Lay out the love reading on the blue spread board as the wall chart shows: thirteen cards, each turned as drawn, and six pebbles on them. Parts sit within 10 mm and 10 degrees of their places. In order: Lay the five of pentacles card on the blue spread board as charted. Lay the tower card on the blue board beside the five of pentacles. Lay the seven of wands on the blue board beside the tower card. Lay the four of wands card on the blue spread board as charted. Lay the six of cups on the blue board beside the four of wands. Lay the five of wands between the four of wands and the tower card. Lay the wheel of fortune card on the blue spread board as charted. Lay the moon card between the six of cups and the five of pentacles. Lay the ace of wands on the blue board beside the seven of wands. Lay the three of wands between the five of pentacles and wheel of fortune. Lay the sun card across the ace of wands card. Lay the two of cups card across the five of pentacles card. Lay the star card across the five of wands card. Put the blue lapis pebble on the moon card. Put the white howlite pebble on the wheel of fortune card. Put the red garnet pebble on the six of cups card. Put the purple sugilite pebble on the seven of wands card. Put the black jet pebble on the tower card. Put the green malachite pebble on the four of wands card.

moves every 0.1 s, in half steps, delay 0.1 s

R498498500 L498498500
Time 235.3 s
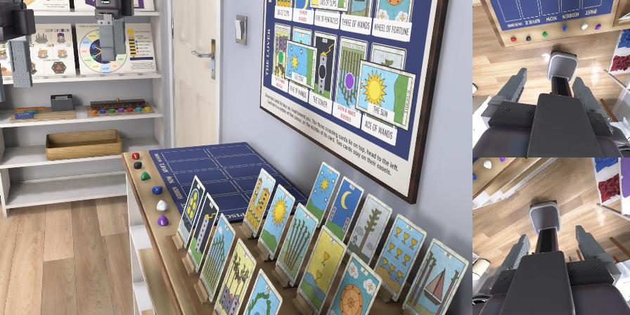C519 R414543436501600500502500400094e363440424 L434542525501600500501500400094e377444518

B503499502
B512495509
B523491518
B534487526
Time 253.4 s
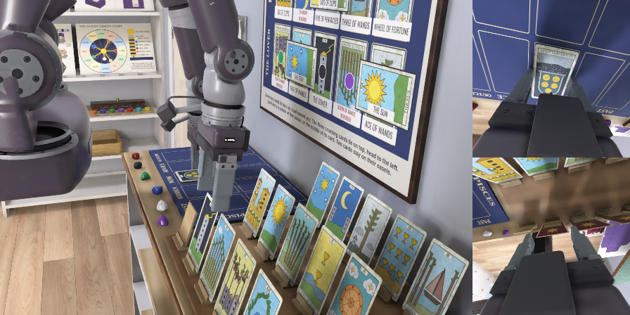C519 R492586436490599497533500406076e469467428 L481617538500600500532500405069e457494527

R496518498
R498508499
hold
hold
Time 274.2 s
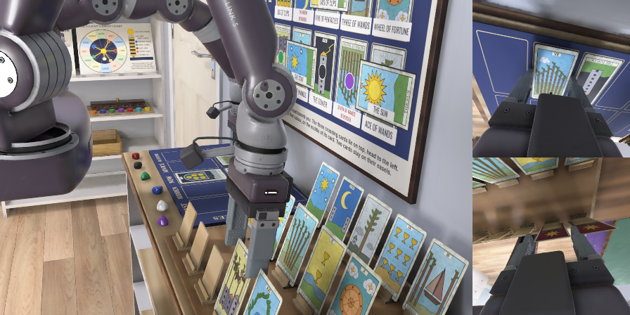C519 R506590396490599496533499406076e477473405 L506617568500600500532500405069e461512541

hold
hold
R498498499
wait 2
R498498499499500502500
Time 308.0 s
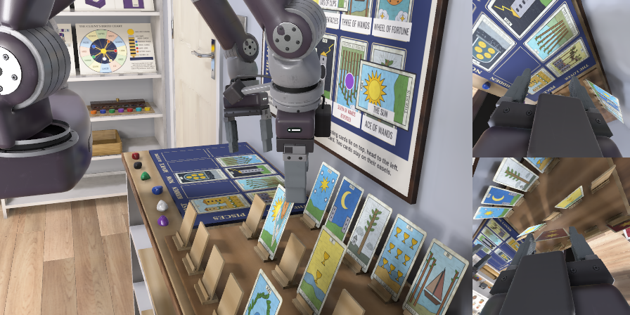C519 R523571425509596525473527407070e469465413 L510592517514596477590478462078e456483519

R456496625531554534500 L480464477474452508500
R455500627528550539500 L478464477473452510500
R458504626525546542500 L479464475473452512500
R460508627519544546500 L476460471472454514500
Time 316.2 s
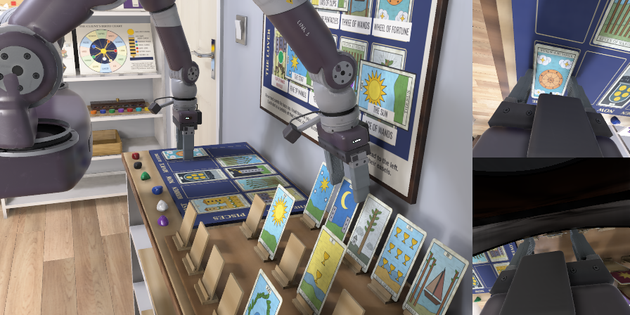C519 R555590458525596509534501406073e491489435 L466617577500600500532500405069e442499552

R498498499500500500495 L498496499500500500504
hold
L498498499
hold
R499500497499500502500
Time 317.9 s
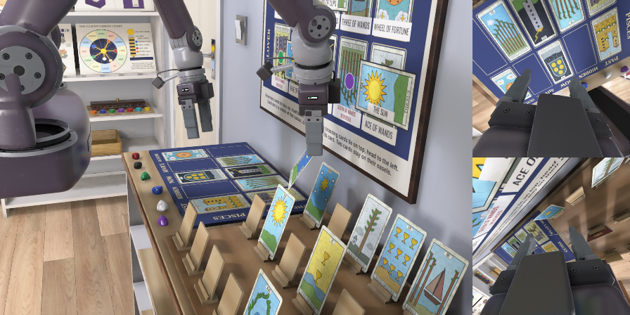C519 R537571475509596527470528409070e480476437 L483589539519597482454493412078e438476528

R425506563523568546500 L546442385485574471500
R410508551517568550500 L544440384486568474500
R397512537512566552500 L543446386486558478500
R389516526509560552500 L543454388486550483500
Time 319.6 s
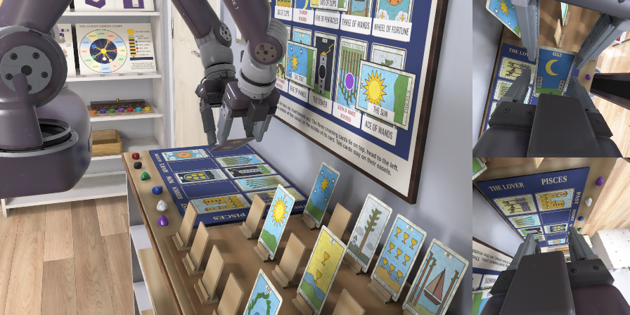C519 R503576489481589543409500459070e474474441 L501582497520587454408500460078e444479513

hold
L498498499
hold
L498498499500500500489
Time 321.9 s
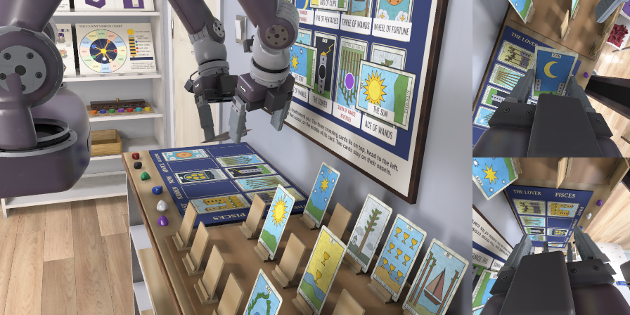C519 R514570477492591541419518444078e473470433 L497582504521590461419494442069e442477515

R583510424481434450500 L479542528514430533500
R578510426476432452500 L478540525514430531500
R577510423471430458500 L478540525514430526500
R582512421466428463500 L478542525517428525500
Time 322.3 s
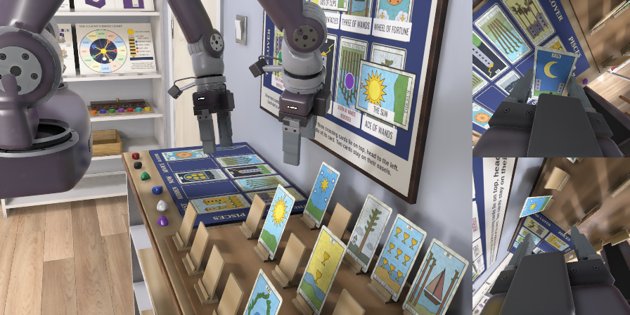C519 R535572458511595528473530408076e479473427 L492593511512597480468485406069e448478514

R589516415464430468500 L477546527519428522500
R592522414464436473500 L479550526518430519500
R574532435472454480500 L484552521516446514500
R551540460481474489500 L486548516512464508500
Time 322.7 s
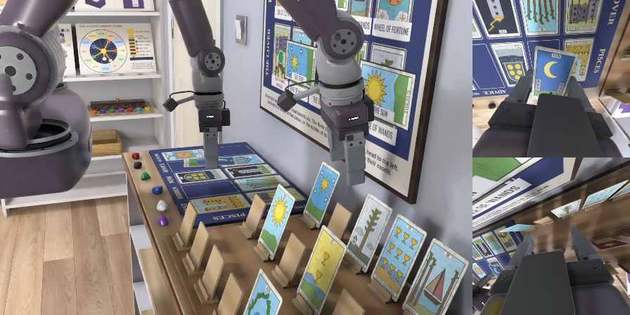C519 R552576443520597514520510403076e485479424 L488602516504600494516494401069e454482513

R524526480492488494500 L490530507505482502500
R507508494497496497500
hold
hold
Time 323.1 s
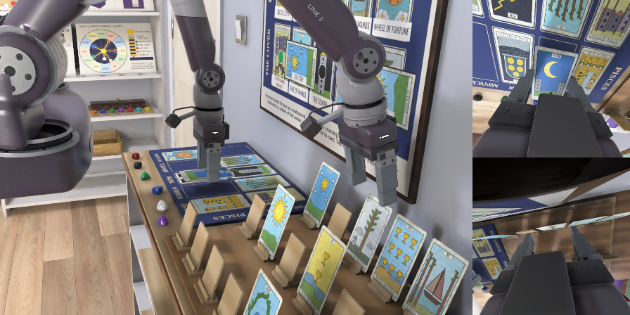C519 R559581437523597509533501406076e490485423 L487609518500600499533499406069e458487513

hold
hold
hold
hold
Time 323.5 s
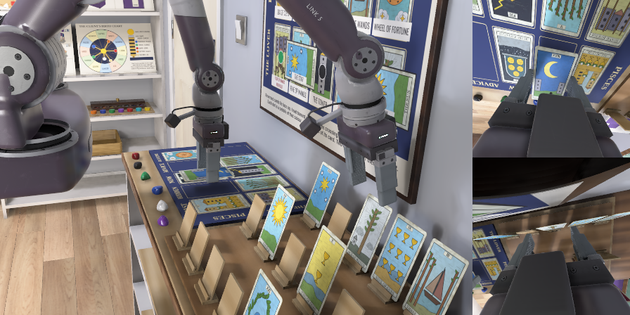C519 R559581437524597508533500405076e490485423 L486609518500600500533499405069e458487513

R496496500 L497498501
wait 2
R497498501
hold
R499500502 L500500500
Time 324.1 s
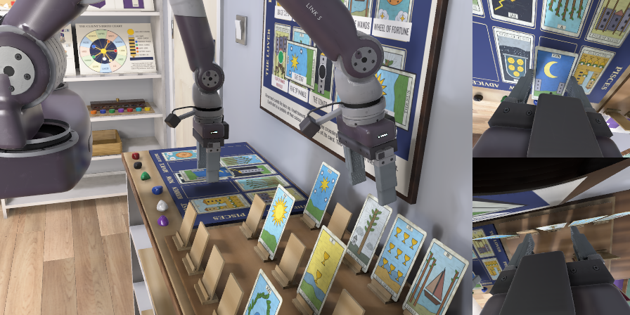C519 R559581437524597508533500405076e490484423 L486609518500600500533499405069e458487513

R503510503 L504504500502500501500
R505520502 L512510499
R505520502 L509518500
R504514502 L502522501
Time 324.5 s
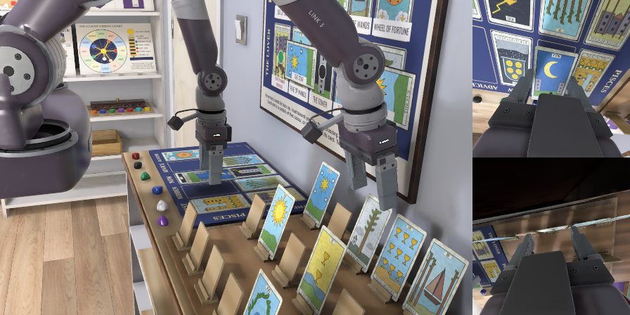C519 R560585438524597508533500405076e492487424 L488611518500600500533500405069e460490513

R499508502 L497526501
R497504501 L497526501
L497516501
L498506499
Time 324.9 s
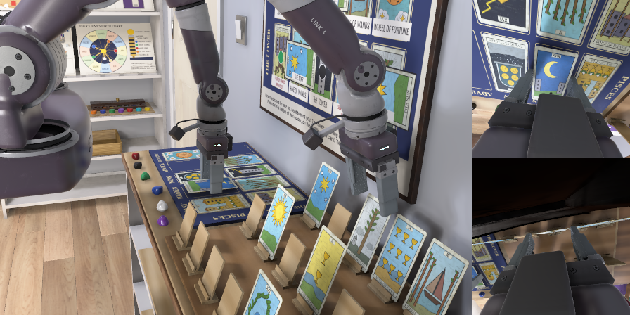C519 R561586438524597508533500405076e493488424 L488616518500600500533500405069e462494513

hold
hold
hold
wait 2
R500508500499498497500
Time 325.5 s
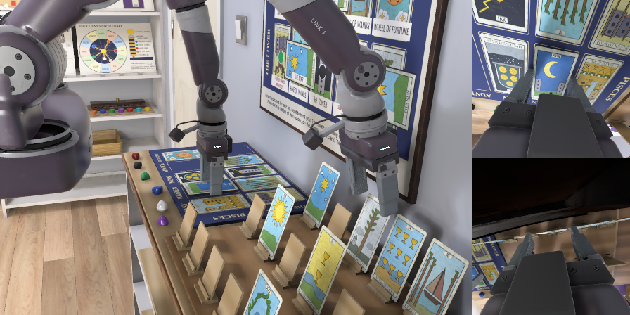C519 R561586438524597508533500405076e493488424 L488617518500600500533500405069e462494513

R503518499
R502514501
R500506500
hold
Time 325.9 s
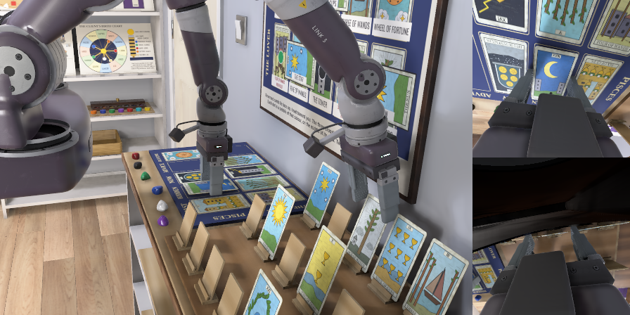C519 R562589438525597508534499406076e494490424 L488617518500600500533500405069e462494513

R497498501
R497496501500500500493 L497498501500500500504
hold
hold
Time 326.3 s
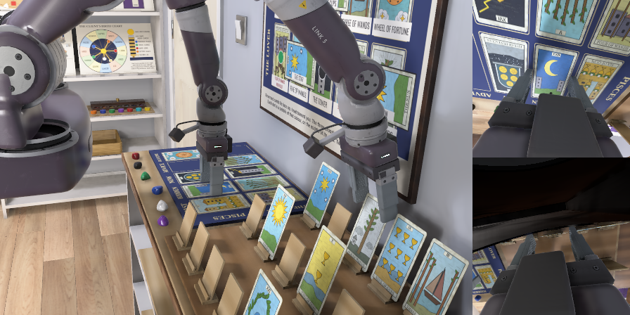C519 R562589438525597508534500406070e494491424 L488617518500600500533500405073e462494513

hold
hold
L498500499499500502500
hold
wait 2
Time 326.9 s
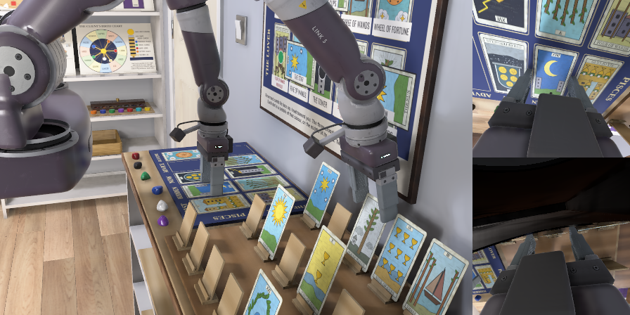C519 R562589438525597508534500406070e494491424 L489617518499600500533500405073e462495513

hold
hold
L496498500
hold
L497498501
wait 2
R500488500501500503500 L499484502501500498500
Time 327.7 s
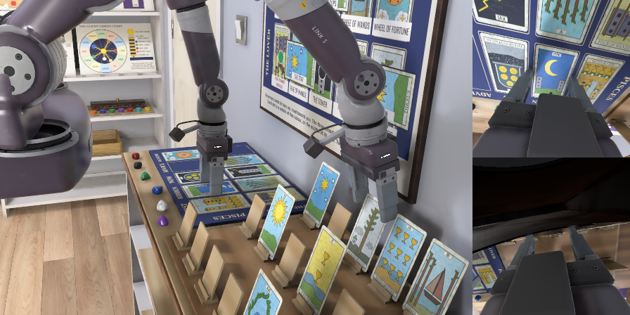C519 R562589438525597508534500406070e494491424 L488617518499600500533500405073e462495513

R500476500 L500466500500498496500
R490458498 L502450496494480495500
R475442497502504501500 L504440491487458494505
R452428513511518505500 L505442489483444494500
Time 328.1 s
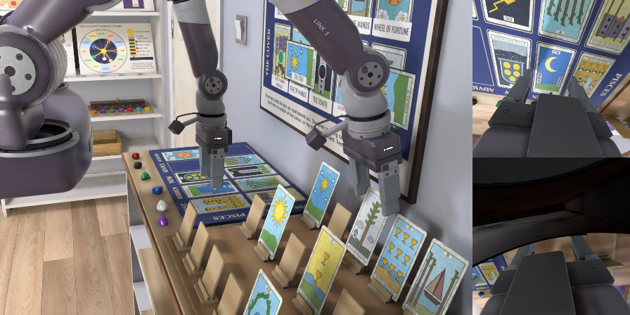C519 R561585438524597509534500406070e493488424 L489611517501600499538498408073e459489513

R434426538520536509500 L508450488479438497500
R435450574527550519500 L508456488477438498500
R444476604532560526500 L508458488476438500500
R452492614532564532500 L509462489475438502500
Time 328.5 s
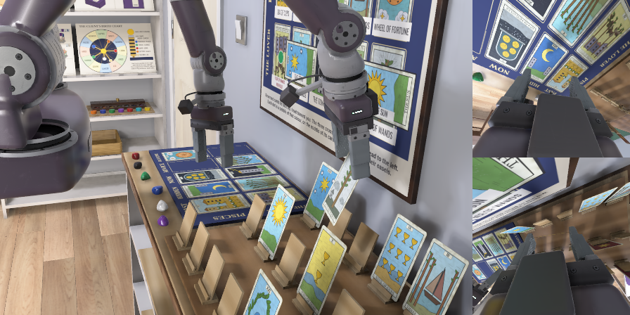C519 R549571446520597516509515402070e483476425 L490599515508599486574485435078e453481515

R451498612531566538500 L509462489473438505500
R443500601527564541500 L508462488474440508500
R432502592522564543500 L507460485473440510500
R413506579518564548500 L507458485471442511500
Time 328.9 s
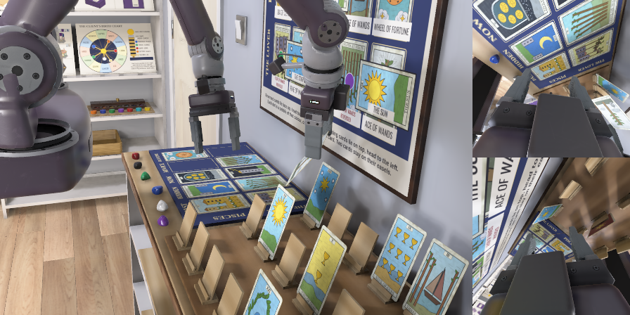C519 R539571469506595531457530415070e482476432 L493591512514595473596480479078e449477518

R397508567514562551500 L507454484470444513500
R385512553509554548500 L511450481468444516500
R382514541504544544500 L513450477470448517500
R406510527500530533500 L512468479481468513500
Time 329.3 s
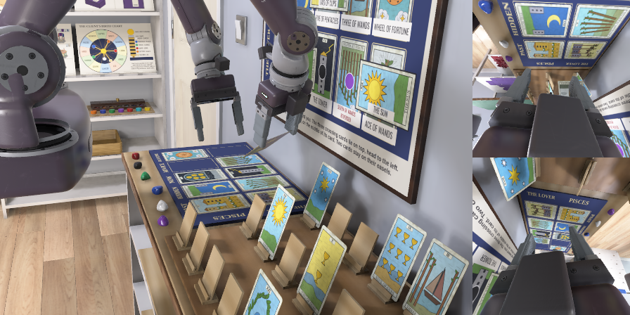C519 R518573484490591541417515447070e478475438 L495581509520589460596490526078e445473519

R435506517499516522500 L509490480490488507500
R466504507 L507500485497498503500
hold
hold
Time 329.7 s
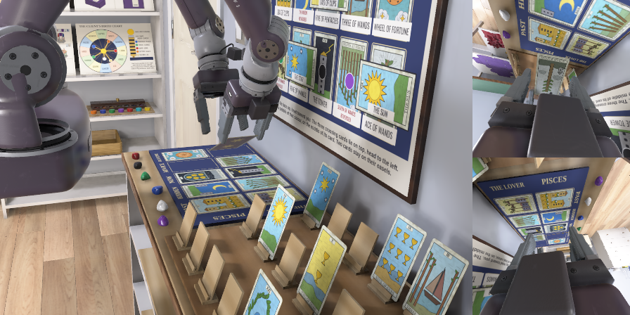C519 R504575489481589543409500460070e474474440 L497578505520587454591500541078e445472519

hold
hold
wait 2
R498500499
hold
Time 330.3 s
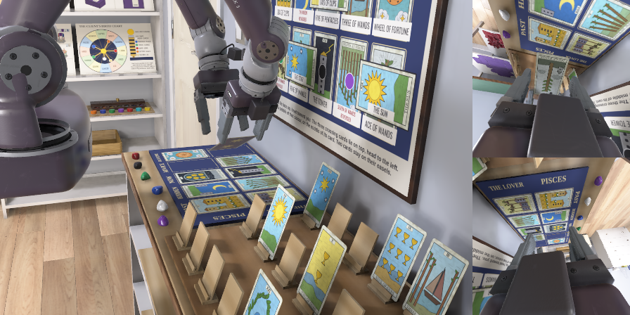C519 R504575489481588543409500459070e474474440 L497578505520587454591500540078e445472519

hold
hold
L499512493499500502500
L501528487
L506534483
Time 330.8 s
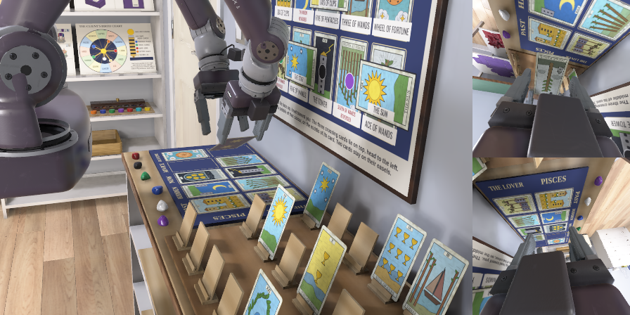C519 R503575489481588543409500459070e474474440 L497580504519587454592501540078e447474518

L506532483
L501518487
L501506494
hold
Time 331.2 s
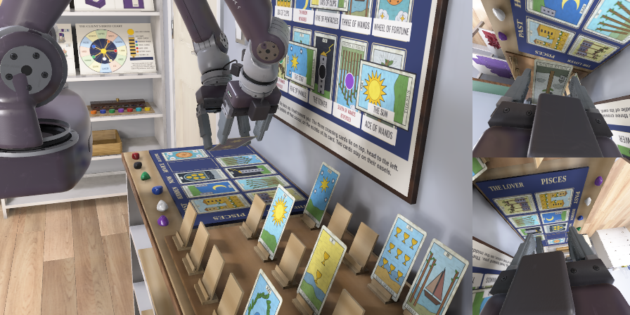C519 R504575489481588543409500459070e474474440 L498586501519587454592501540078e450477518

L498498499
L498498499500498500490
L498498499
hold
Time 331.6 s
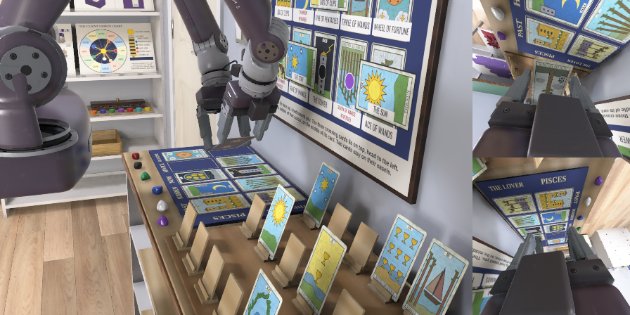C519 R503575489481588543409500459070e474474440 L499586501520587454591501541073e450477518

hold
hold
L498498499498500499500
hold
hold
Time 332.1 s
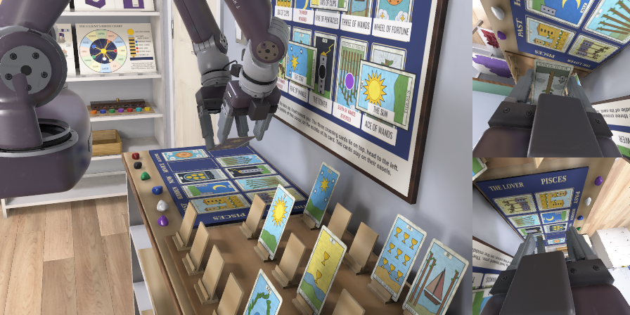C519 R503575489481588543409500459070e474474440 L498586501520586454591501541069e450477518

R498498499500500500517
hold
hold
R500494496 L497494501
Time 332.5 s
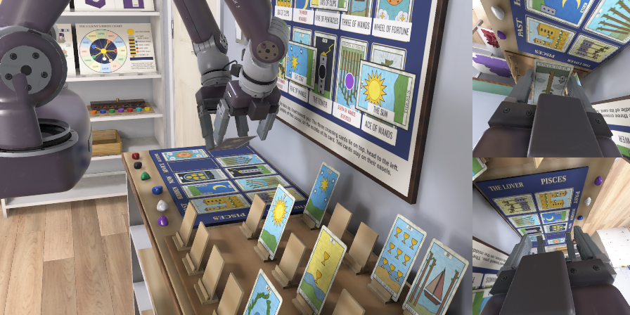C519 R503575489481588543409500459087e474474440 L498586501520586453591501541069e450477518

R506474483502500496500 L492476512501500498500
R518456464502496492500 L489462528504502495500
R544464432502486481500 L494476561514514489500
R570484405503476469489 L503500594523528480500
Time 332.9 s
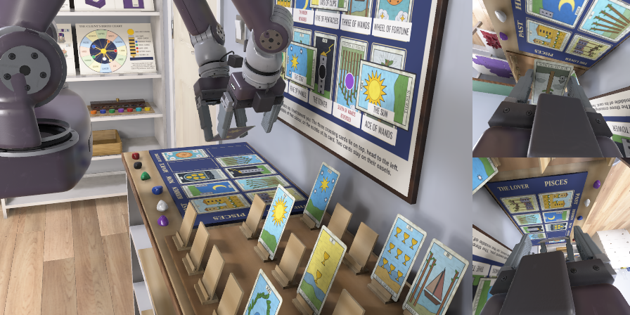C519 R507569483484589543410504457087e472471437 L497580506522587455592497539069e447474519

R581500394500468461500 L511520611530540478500
R584508393496460456500 L514530614536550479500
R586510390490452454500 L513534611539558483500
R582510388484448453500 L507532604539562487500
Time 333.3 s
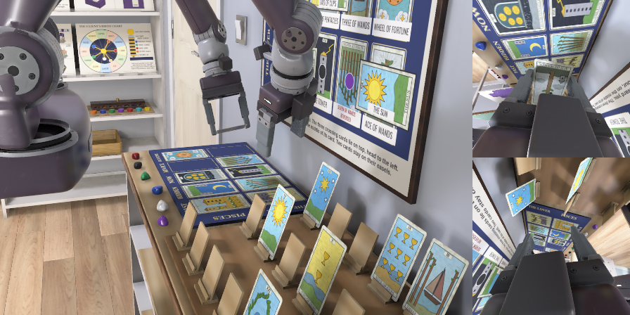C519 R527570457502592540434531432076e476471423 L500586533523593470597476498069e447479529

R579510389478446457500 L506530602537562491500
R583510386474442460500 L506530602536566494500
R582510388472442465500 L509530601533566500500
R583510386468442468500 L508532603531568505500
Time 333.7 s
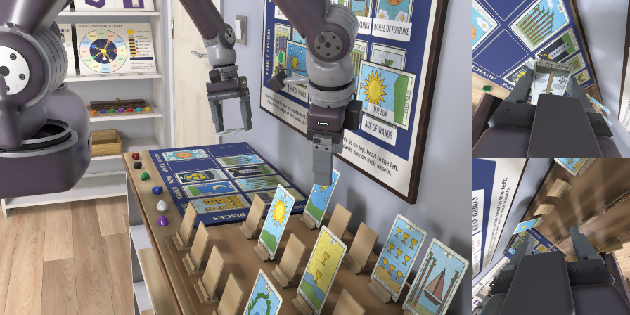C519 R545572433515595528478531407076e482475415 L502593555516598485582478448069e451487537

R580510387469446472500 L508532607527568508500
R580508387471450478500 L509534610523568508500
R582512388471454482500 L508538612518560508500
R579520395473460488500 L507542604516552509500
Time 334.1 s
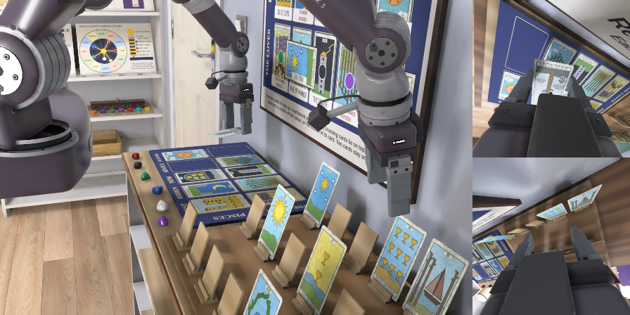C519 R563574409522596515519510402076e490484407 L504600578505600495548494413069e455502547

R563532421482474492500 L504544577510536507500
R542538451489486495500 L503542547506520505500
R519526478493494497500 L500524520
R505508494 L498508505
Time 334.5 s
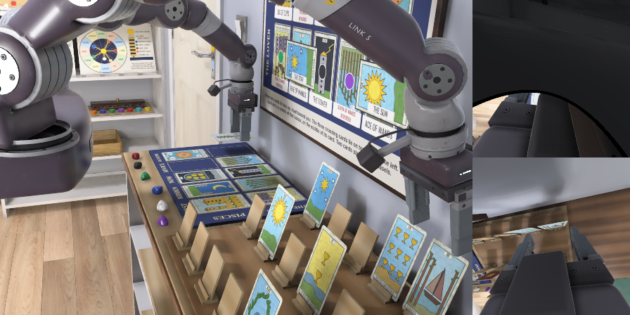C519 R573581397523597509533501405076e497495402 L505608590500600499532499405069e457517552

hold
hold
hold
hold
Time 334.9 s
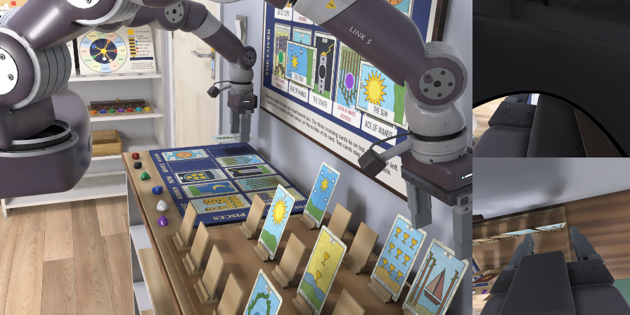C519 R573581397524597508532500405076e497495402 L505608590500600500532500405069e457517552

hold
R498498499e502506501 Le504498502
L499498497
hold
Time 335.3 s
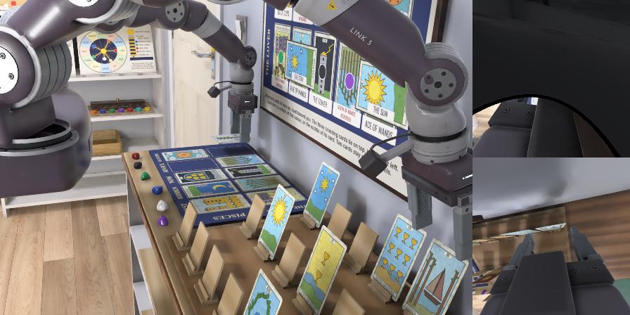C519 R573581397524597508532500405076e497496402 L505608590500600500532500405069e457517552

hold
hold
R502510501501498498500 L494514499
R505522502 L491528500
R505522502 L493536501
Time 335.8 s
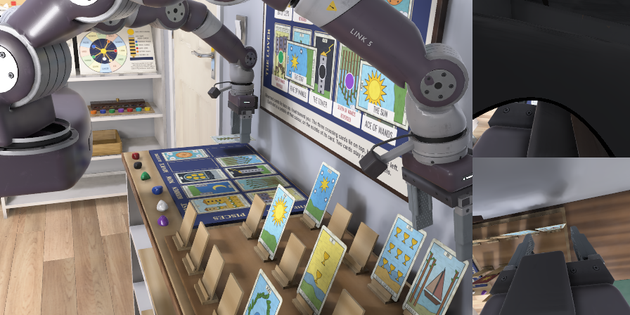C519 R574582397525597508533500406076e498496402 L505609590500600500532500405069e458517552

R504514502 L496536500
R500508500 L496524498
R498502499 L498506499
hold
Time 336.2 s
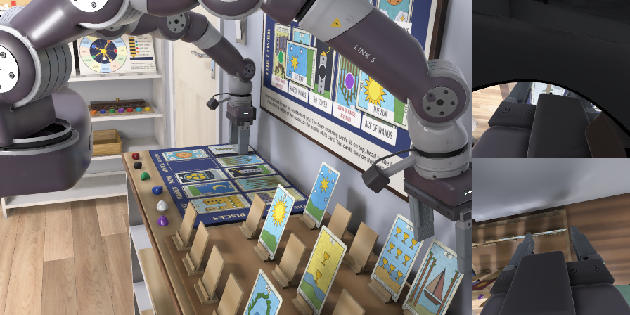C519 R575586398524597508533500406076e499500402 L504617590500600500532500405069e458523552

R497500501
hold
hold
hold
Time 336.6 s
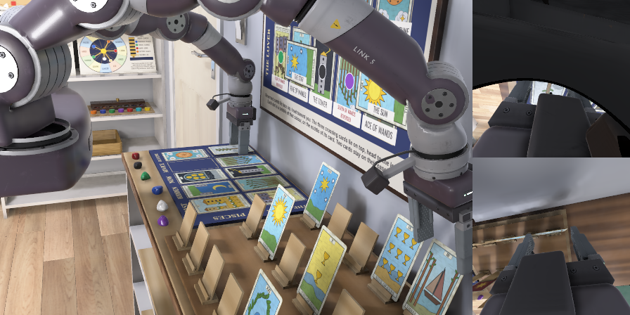C519 R575587398525597508533500406076e499500402 L504617590500600500532500405069e458523552

hold
hold
R496496498
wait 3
R499508502
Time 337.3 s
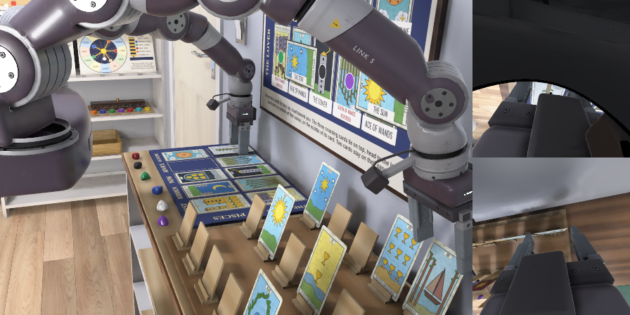C519 R575586398525597508533500406076e499500402 L504617590500600500532500405069e458523552

R502516501
R502514501
R500506500
hold
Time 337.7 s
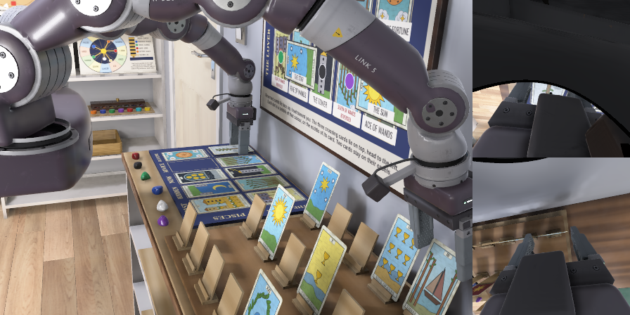C519 R575589398525597509533500406076e500502402 L504617590500600500532500405069e458523552

hold
R497498501500500500493 L496498498500502500504
hold
hold
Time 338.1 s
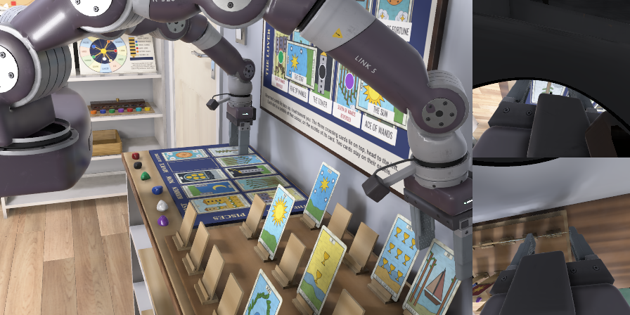C519 R575589398524597508533500406070e500502402 L504617590500600500531500405073e458523552

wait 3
R496498498
hold
R498498499499500502500
hold
hold
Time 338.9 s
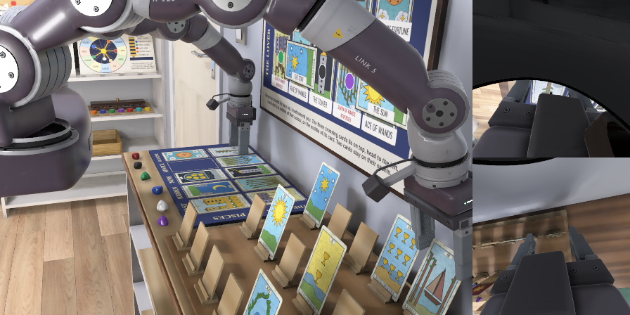C519 R575589398524597508533500406070e500502402 L504617590500600500531500405073e458523552

hold
R498486499501500498500 L497484501500498500500
R498472499 L497468497500496500500
R486452496501500498500 L495454478499490497500
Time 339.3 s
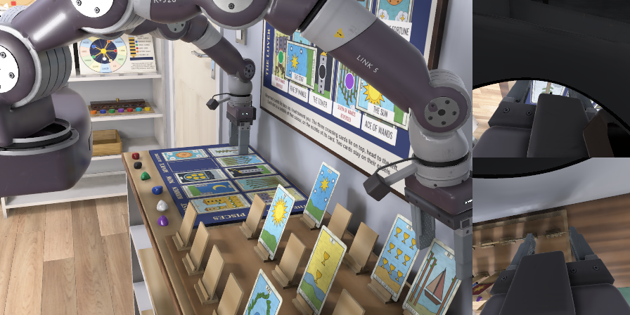C519 R576588398524597508533500406070e500501402 L504615590500600500532500405073e458520552

R469436497503502499500 L494446455495480496505
R446428517508514502500 L491444432493468492500
R432432548514526504500 L490450416491458491500
R434454586520532509500 L488454411486450492500
